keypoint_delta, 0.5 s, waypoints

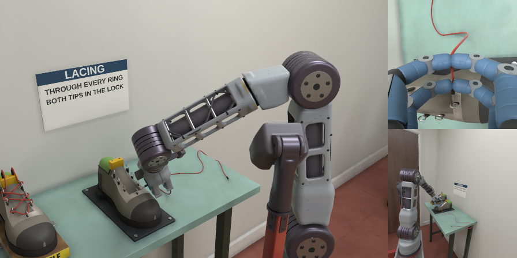R -96 595 939, -4 77 64, 53 55 -64, 0, tips 19 -6 132, 18 5 132, -18 7 131, -18 -7 132. Base. Camera 697, 1 41 91, 100 -2 0

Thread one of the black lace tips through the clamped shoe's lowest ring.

R482507491498502498498502498t500508494i500487492m500488493r500512493 B500500500
